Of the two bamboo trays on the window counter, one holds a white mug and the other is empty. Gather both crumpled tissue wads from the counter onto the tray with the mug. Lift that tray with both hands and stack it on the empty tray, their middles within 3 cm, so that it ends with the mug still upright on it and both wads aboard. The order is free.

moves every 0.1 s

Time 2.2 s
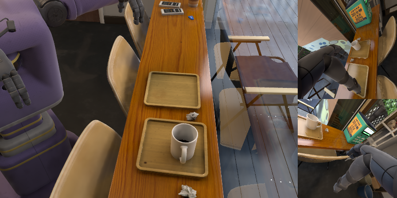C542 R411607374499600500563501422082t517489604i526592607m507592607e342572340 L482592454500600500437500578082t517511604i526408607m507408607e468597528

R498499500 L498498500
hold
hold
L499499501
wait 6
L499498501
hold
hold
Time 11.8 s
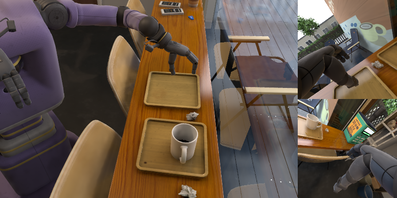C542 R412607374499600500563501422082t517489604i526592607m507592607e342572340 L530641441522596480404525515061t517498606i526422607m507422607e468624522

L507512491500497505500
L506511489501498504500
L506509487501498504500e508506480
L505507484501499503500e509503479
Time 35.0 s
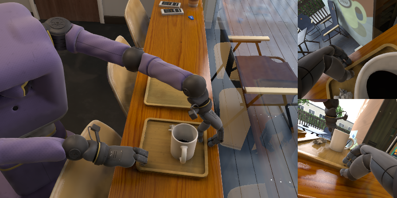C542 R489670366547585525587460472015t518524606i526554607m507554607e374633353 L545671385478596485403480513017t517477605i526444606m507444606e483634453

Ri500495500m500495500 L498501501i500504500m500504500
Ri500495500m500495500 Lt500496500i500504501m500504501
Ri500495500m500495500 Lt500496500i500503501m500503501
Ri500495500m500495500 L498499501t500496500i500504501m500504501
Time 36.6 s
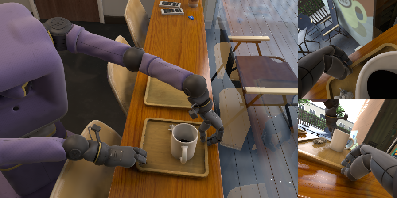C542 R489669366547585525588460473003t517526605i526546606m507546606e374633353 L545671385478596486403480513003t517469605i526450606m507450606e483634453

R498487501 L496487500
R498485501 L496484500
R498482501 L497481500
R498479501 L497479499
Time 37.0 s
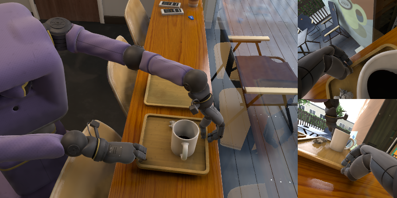C542 R489664366547585525588460473003t517527605i526546606m507546606e374630352 L545665385478596486403480513003t517469605i526450606m507450606e483632453

R498480501 L497480500
R498483501 L497483500
R499489500 L497489500
hold
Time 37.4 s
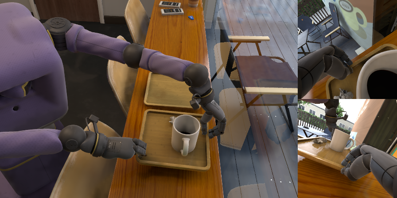C542 R489660365547585525588460473003t517527605i526546606m507546606e373627351 L545661385478596486403480513003t517469605i526450606m507450606e483629453

hold
R497496509 L495495508
R495496517 L493495517
R493496527 L491496527
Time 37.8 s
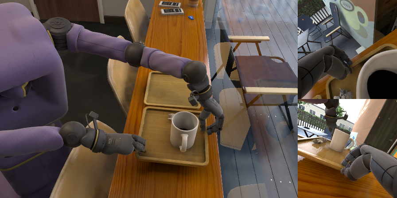C542 R488660370546585525588460473003t517527605i526546606m507546606e373627351 L544661390478597486403480513003t517469605i526450606m507450606e485631457

R492496534t505533483i500477483 L490496534e506506537
R491496542 L489496542
R490496546500500499500 L488496547
R490496548 L487496548
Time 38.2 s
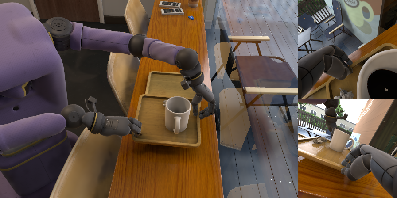C542 R484660388546585525588460474003t518526605i526546606m507546606e374630352 L540661408478596485403480513003t517469605i526450606m507450606e486634478

R490496548 L487497547
R490496548 L488497547500499501500
R490497548 L488497547t504469483i500525485m500515493
R490497547 L487497547
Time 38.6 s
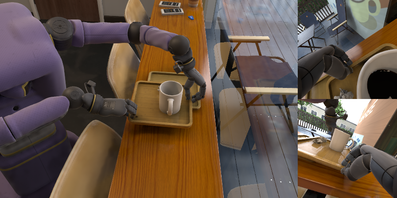C542 R480660409546585525588460474003t518526605i526545606m507546606e377633358 L536661429478596485403480512003t517469605i526450607m507450607e483631500

R491497546500500499500 L488498545
R492499539 L490500538500499500500
R494503529 L491504528
R497507517 L494508516
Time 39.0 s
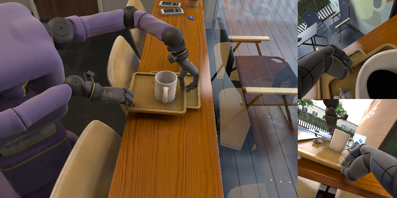C542 R477661423546585525588460475003t518526605i526545606m507545606e380635365 L533663444479597485403480511003t517468605i526450607m507450607e476622516

R499510507 L497511506500500501500
R500510502 L498511500
R500508500 L497509499
R500503500 L497504499
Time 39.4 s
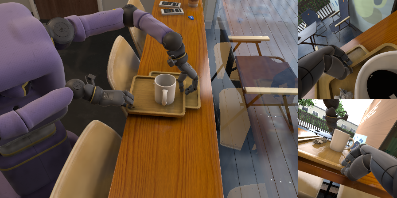C542 R477666424546585525588459475003t518526605i526545606m507545606e380638367 L533667445479597485403480511003t517468605i526450607m507450607e475621518

Rt506534483i500477483m500489494 L497501499
R500500500
hold
Rt504527489i500481488m500492496
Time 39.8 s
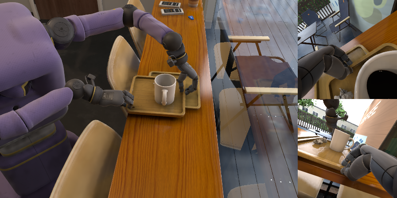C542 R477666424547585525588459475003t518526605i526545606m507545606e380638367 L533667445479597485403480512003t517468605i526450607m507450607e475621518

R500499500t501509498i500493497m500497499 L497499500
R500498500t500499500i500501500m500501500 L497497500
R500497500t500497500i500503500m500503500 L498496499
R500495500t500496500i500505500m500505500 L498496499
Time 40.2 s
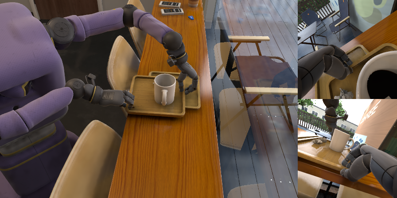C542 R477666424546585525588459475010t517522605i526548606m507548606e380638367 L533667445478596485403480512003t517469605i526450607m507450607e475621518

R498489500t500491500i500514500m500512499 L498496499
R496481500t500492500m500513500 L499496500
R490472498t500496500m500509500 L504496504
R483466498t500502500e498476486 L509497508
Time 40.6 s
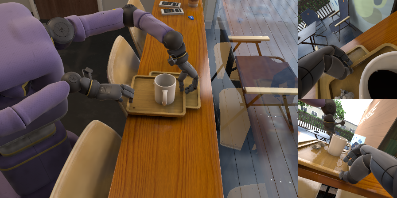C542 R474657424547585525588459474030t517515605i526561606m507561606e380634365 L534666446478596485403479512003t517469605i526451606m507451606e475621518

R476468498t500504500e495475482 L513497510
R473472497e493476481 L515496511
R477480497e493477485 L515496512
R483486499e495483490 L514496512
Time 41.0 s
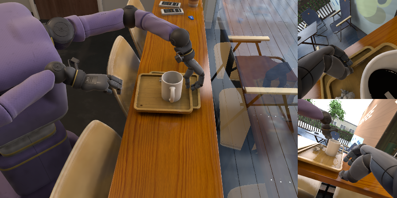C542 R465647423547585525588459474027t517519605i526561606m507561606e378623357 L540666451478596485403479511003t517469605i526451606m507451606e476621517

R491492500 L514496512
L514497511500501500500
L514496512
L512497511
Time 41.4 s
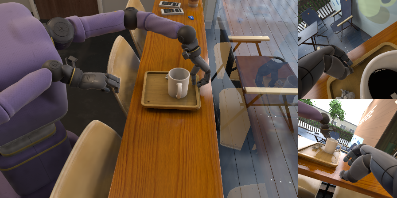C542 R464646423547585525588459474027t517519605i526561606m507561606e377621356 L547666456477596485403479512003t517469605i526451606m507451606e477623516

L509499508
L505501505
L502500503
hold
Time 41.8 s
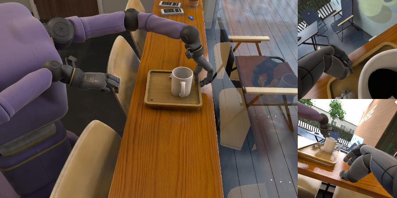C542 R464646423547585525588459474027t517519605i526561606m507561606e377621356 L550667457477596485403479512003t517469605i526451606m507451606e477624515

hold
hold
hold
R499499500
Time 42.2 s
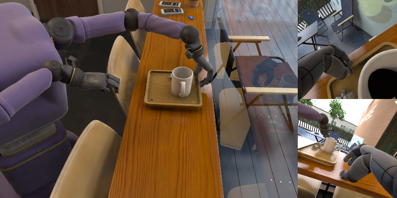C542 R464646423547585525588459474027t517519605i526561606m507561606e377621356 L550667457477596485403479512003t517469605i526451606m507451606e477624515

R499499499 L499496500
hold
R499498499
R499498500
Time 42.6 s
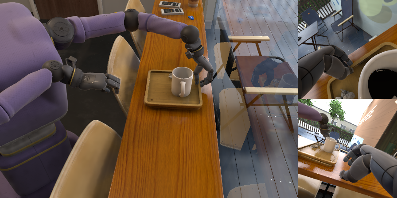C542 R464646422547585525588459474027t517519605i526561606m507561606e377621356 L550667457477596485403479512003t517469605i526451606m507451606e477624515

hold
L498498500t501483493i500513493m500507496
Lt500501500i500501500m500501500
L498496501t500502500i500498500m500498500
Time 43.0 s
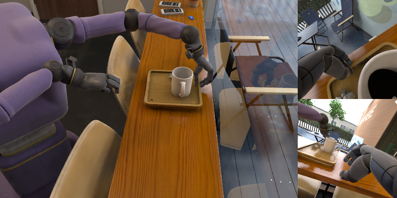C542 R464646422547585525588459474027t517519605i526561606m507561606e377621356 L550667457477596485403479512006t517471605i526450607m507450607e477624515

Lt500503500i500496500m500496500
L498490500t500509500i500490500m500490500
L498481501t500510500i500490499m500490499
L497469505t500507501i500493500m500493500
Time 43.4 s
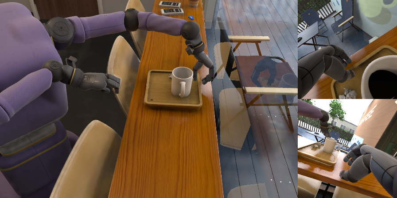C542 R464646422547585525588459474027t517519605i526561606m507561606e377621356 L550661458477596485403479512024t517479605i526440606m507440606e477624514

L495458512500500499500t500503500
L493452518
L492452522
L493459520
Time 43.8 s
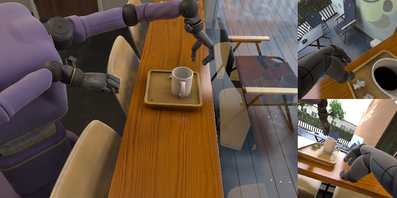C542 R464646422547585525588459474027t517519605i526561606m507561606e377621356 L548642465478596485403480512027t517481605i526438607m507438607e476620517

L494469516
L495481510500501500500
L497491505
hold
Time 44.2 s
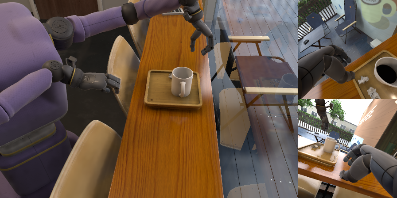C542 R464646422547585525588459474027t517519605i526561606m507561606e377621356 L547635469478596485403479512027t517481605i526438607m507438607e476618517

hold
hold
hold
hold
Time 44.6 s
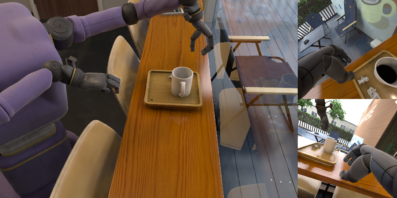C542 R464646422547585525588459474027t517519605i526561606m507561606e377621356 L547635469478596485403479512027t517481605i526438607m507438607e476618517

hold
hold
hold
hold
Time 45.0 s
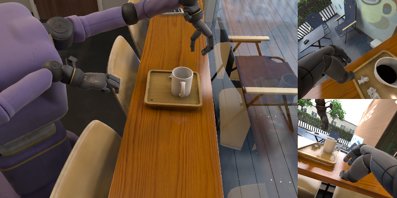C542 R464646422547585525588459474027t517519605i526561606m507561606e377621356 L547635469478596485403479512027t517481605i526438607m507438607e476618517

hold
hold
hold
hold
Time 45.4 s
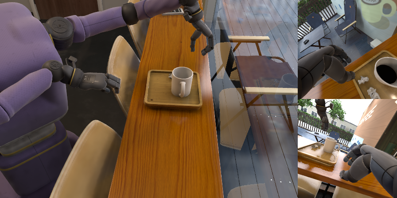C542 R464646422547585525588459474027t517519605i526561606m507561606e377621356 L547635469478596485403479512027t517481605i526438607m507438607e476618517

done
